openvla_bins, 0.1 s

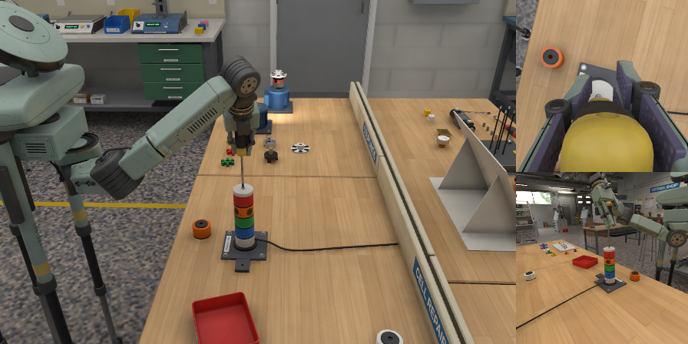R -45 -67 1197, -3 59 81, 98 -14 14, 26. Base. Camera 848, -2 -87 -49

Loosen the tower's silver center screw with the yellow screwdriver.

128 128 128 128 128 128 0 128 128 128
